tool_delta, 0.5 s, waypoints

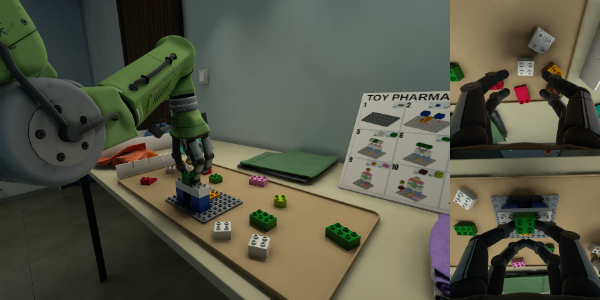R -74 176 508, 10 99 9, -70 0 71, 24, tips 18 -20 146, 18 21 146, -18 6 145, -18 -3 146. L -141 213 778, 11 99 9, -63 0 78, 54, tips 18 35 146, 18 -35 147, -18 -35 147, -18 35 147. Base. Camera 1031, -1 24 97, 100 3 0

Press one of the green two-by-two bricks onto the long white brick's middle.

R502500507500500500485t500532484i499453468m500458465r500543463 L500500500500500500501t500500500i500499500m500500500r500500500 B500500500
